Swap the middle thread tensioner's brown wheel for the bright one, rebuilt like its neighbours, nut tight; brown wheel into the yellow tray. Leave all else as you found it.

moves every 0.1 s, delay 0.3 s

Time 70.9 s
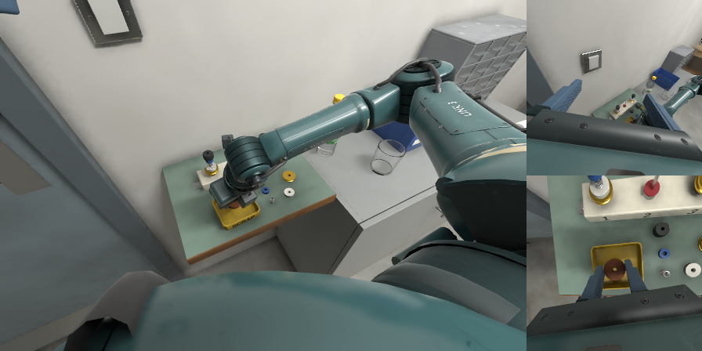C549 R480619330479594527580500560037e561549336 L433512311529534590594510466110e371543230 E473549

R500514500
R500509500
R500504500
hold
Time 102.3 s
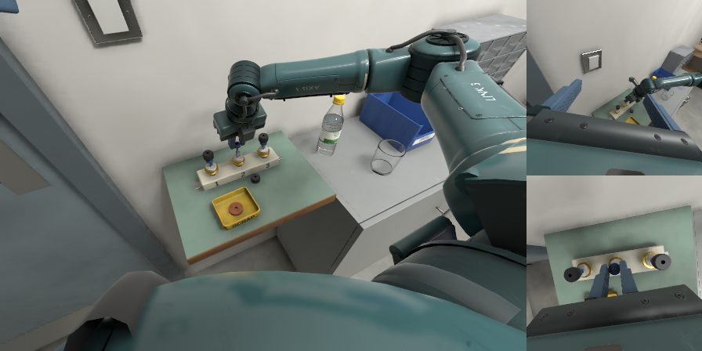C549 R481605365483594530587500550020e563540336 L433512311529534590594510466110e371543230 E473549

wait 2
R500501500
R499503500
R499505500
R500505500
R500505500
R500505500
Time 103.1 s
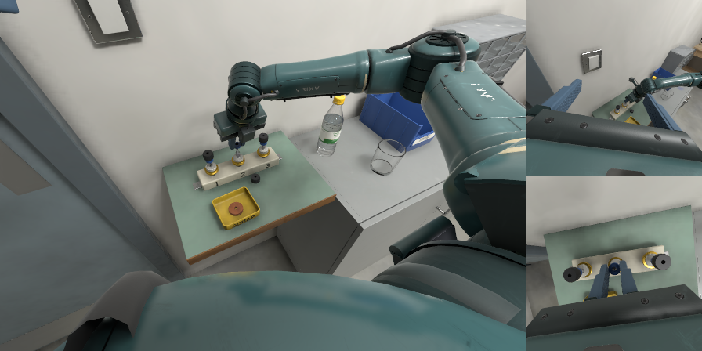C549 R481606365483594530587500550020e563540336 L433512311529534590594510466110e371543230 E473549

R500505500
R500505500
R500505500
R500505500
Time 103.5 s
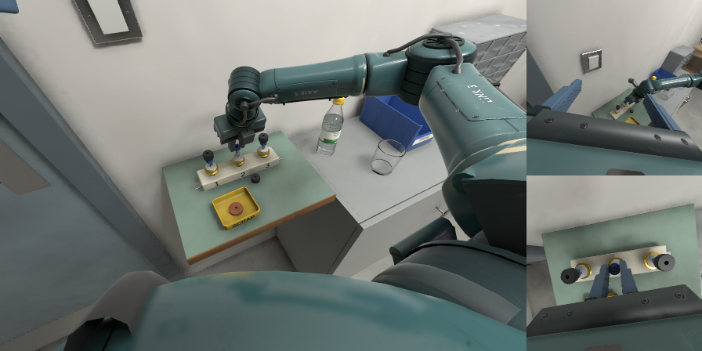C549 R481608365483594530587500550020e562541336 L433512311529534590594510466110e371543230 E473549

R500504501
hold
R500500500
hold
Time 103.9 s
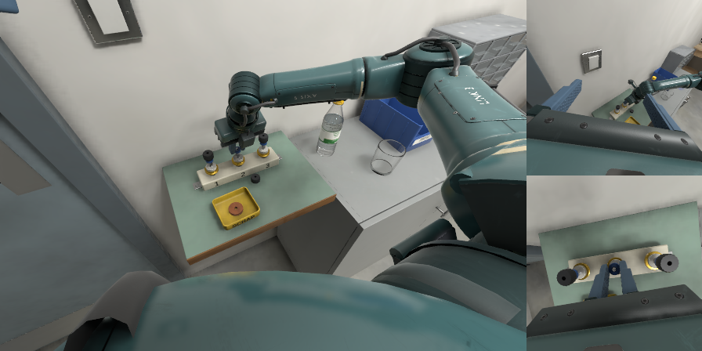C549 R481610365483594530587500550020e562542336 L433512311529534590594510466110e371543230 E473549

hold
R500500500500500500522
hold
hold
hold
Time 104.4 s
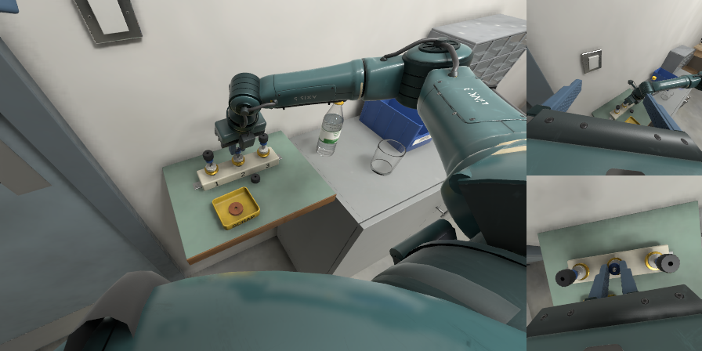C549 R481610365483594530587500550021e562542336 L433512311529534590594510466110e371543230 E473549

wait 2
R503497497499500499500
R508491493497500498500
R515492487493500497500
R523501481489501494500
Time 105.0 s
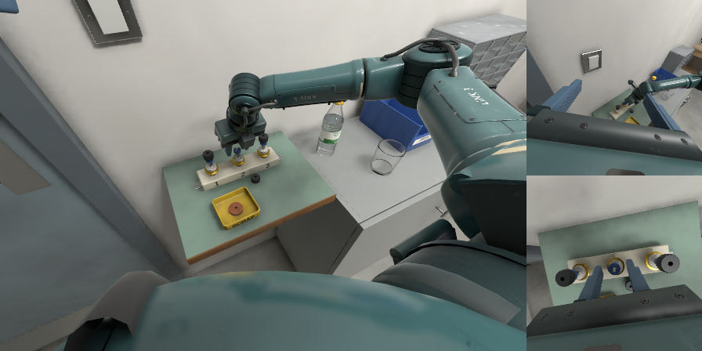C549 R481610365483594530587500550042e562542336 L433512311529534590594510466110e371543230 E473549

R525515480486501492500
R521528484485502491500
R514533489486502492500
R506529494490501494500
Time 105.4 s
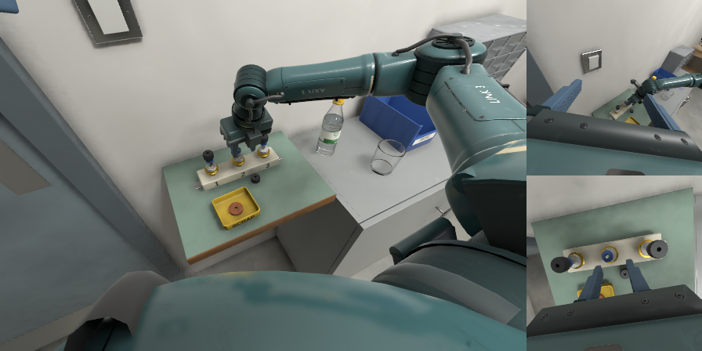C549 R487608360488597521587500549042e566541336 L433512311529534590594510466110e371543231 E473549

R502519497494500497500
R501509499
hold
hold
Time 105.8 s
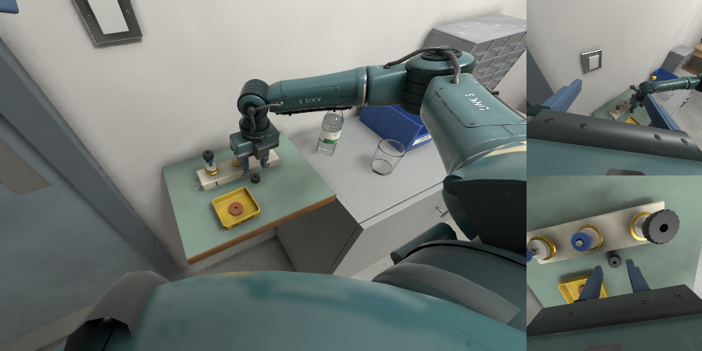C549 R493620355499600502588500547042e564546336 L433512311529534590594510466110e371543230 E473549

hold
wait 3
R500507500
R499515500
R499517499
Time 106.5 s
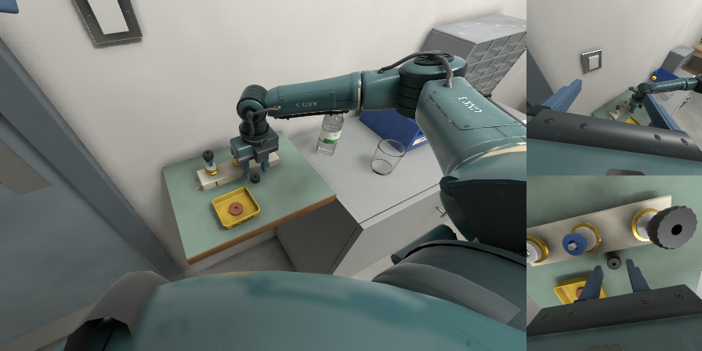C549 R493622354500600500588500548042e563547336 L433512311529534590594510466110e371543230 E473549

R500513500
R501508500e496500501
hold
hold
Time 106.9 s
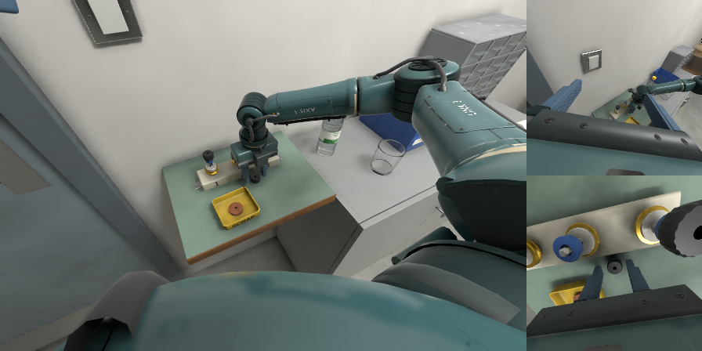C549 R493627354500600500588500548042e562549336 L433512311529534590594510466110e371543230 E473549

hold
hold
R500500500500500500478
hold
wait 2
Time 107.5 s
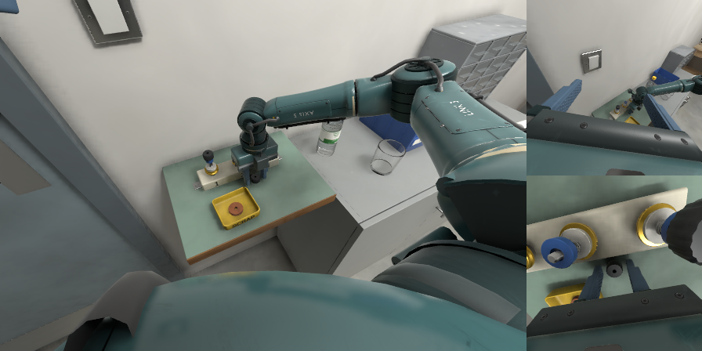C549 R493629354500600500588500547042e561549336 L433512311529534590594510466110e371543230 E473549

hold
hold
R500496500500498500493
R500490500500495500500
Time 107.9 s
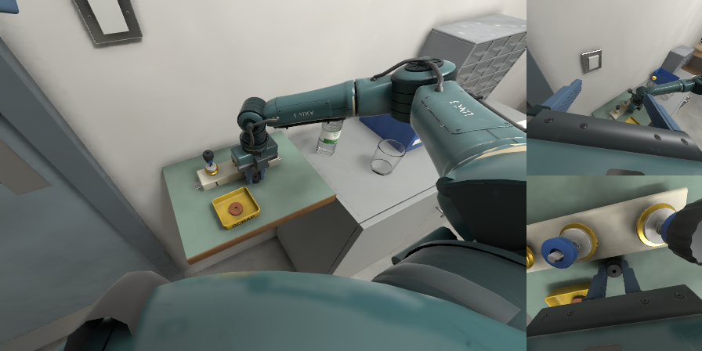C549 R493629354500600500588500547025e561549336 L433512311529534590594510466110e371543230 E473549

R500484501500491499500
R499480501500486499500
R498478501500483500500
R498478502500482500500
R497479503500481499500
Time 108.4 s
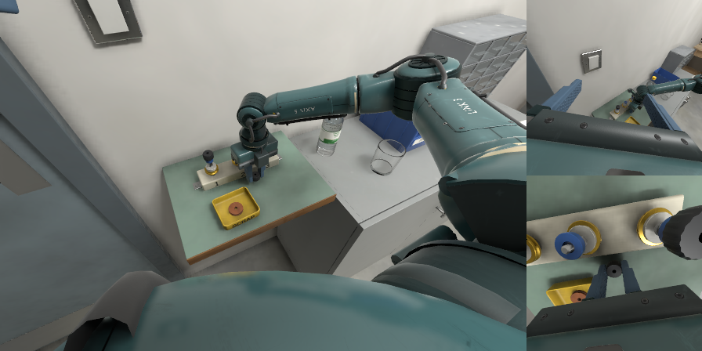C549 R493625354500600500584500554025e562547336 L433512311529534590594510466110e371543230 E473549

R495480504500481499500
R493481505500482500500
R492482506500482500500
R491484508500481499500
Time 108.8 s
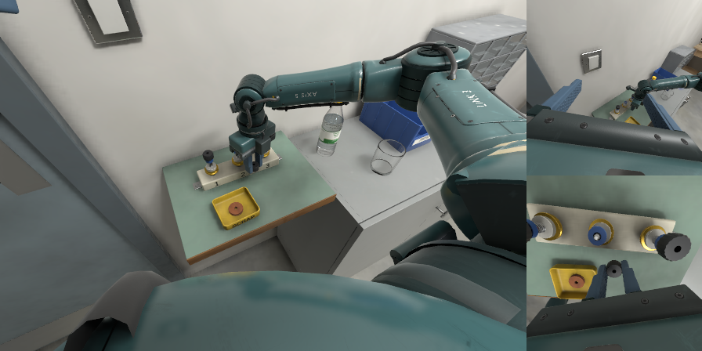C549 R492616355500600500567500574025e562543336 L433512311529534590594510466110e371543230 E473549

R490485509500481499500
R488486510500482500500
R487488510500482500500
R488492510500482500500
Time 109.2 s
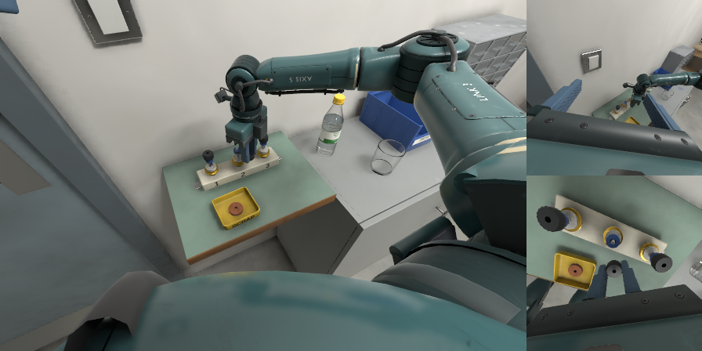C549 R489608358500600500544500590025e559540337 L433512311529534590594510466110e371543230 E473549

R489495510501482500500
R491499508501485500500
R494505505500489500500
R497507502500494500500
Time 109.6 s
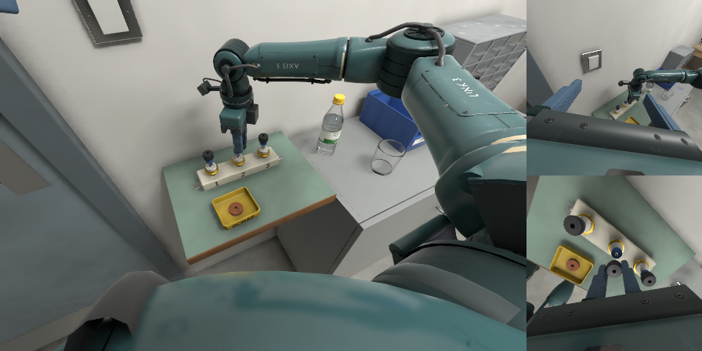C549 R484603362500600499518501598025e553539338 L433512311529534590594510466110e371543230 E473549

hold
R500501500
R500500500500500500500
hold
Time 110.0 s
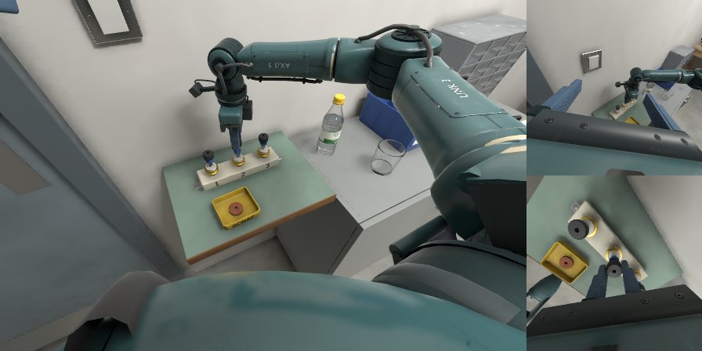C549 R481605365500600500501500600025e550539338 L433512311529534590594510466110e371543230 E473549

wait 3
R500501500
R500504499
R500506499
R500506500
R500504500
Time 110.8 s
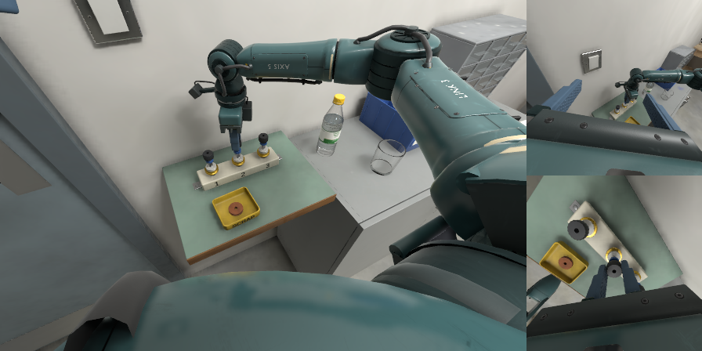C549 R481605365500600500501500600025e550540338 L433512311529534590594510466110e371543230 E473549

R500500500
hold
hold
hold
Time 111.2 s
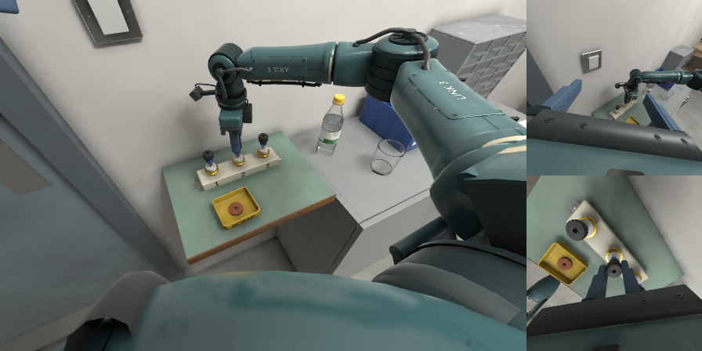C549 R481606365500600500501500600025e550540338 L433512311529534590594510466110e371543231 E473549

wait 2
R500500499500522500500
R500500499500544500500
R500500499500553501500
R500500499500554501500
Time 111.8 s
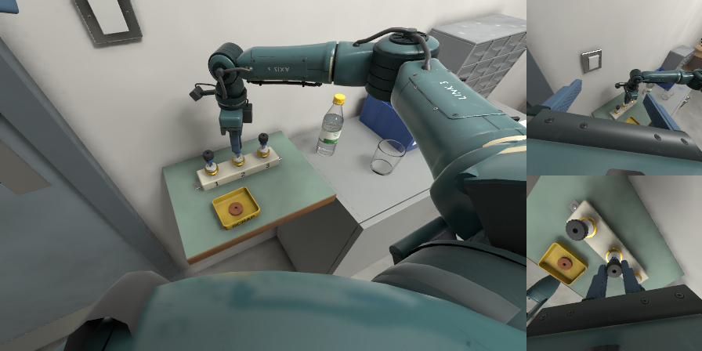C549 R481606365500600500501500600025e550540338 L433512311529534590594510466110e371543230 E473549

R500500499499555501500
R500500499499555501500
R500500499500554501500e501496500
R500500499500554502500
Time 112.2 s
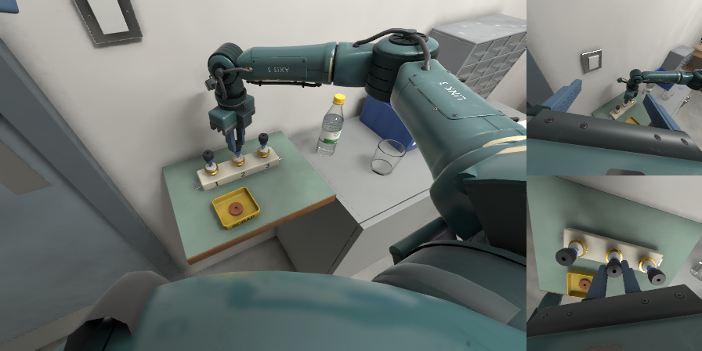C549 R481606364500600500566499575025e550541338 L433512311529534590594510466110e371543230 E473549

R500500499499554502500
R500500499499554502500
R500500499499554502500
R500500499500555502500
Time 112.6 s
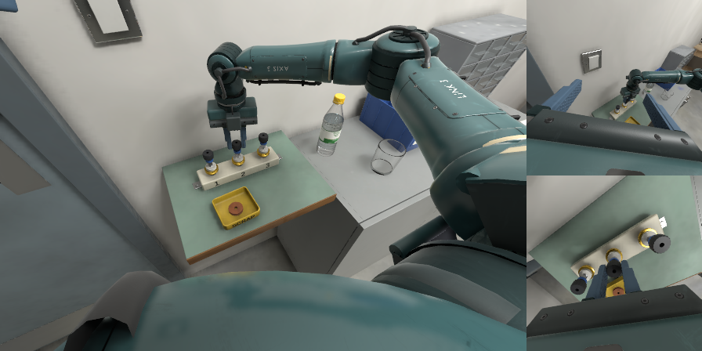C549 R481606364501600501600499505025e550539338 L433512311529534590594510466110e371543231 E473549

R500500499500555502500
R500500499500554502500
R500500499500554502500
R500500499500551502500e502499500
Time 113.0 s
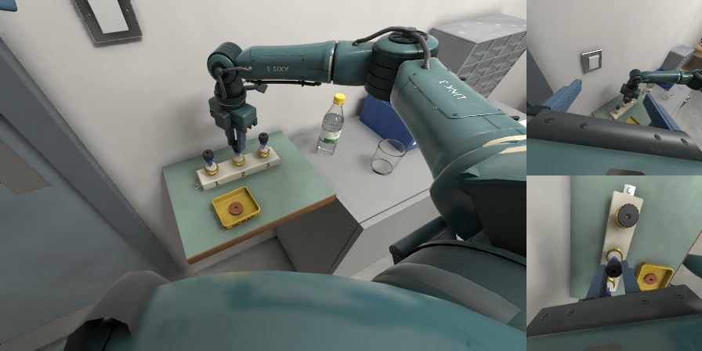C549 R481606364501600500573499431025e549540338 L433512311529534590594510466110e371543231 E473549

R500500499500532501500
R500500499500512501500
hold
hold
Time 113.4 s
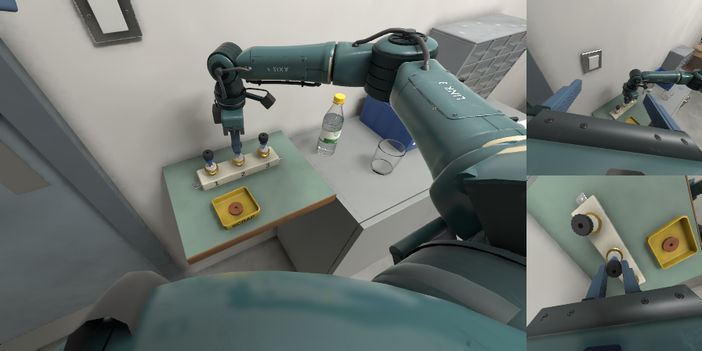C549 R481606364501600500503500400025e549540338 L433512311529534590594510466110e371543230 E473549

R500500499500499500510
R500500499500499500509
hold
hold
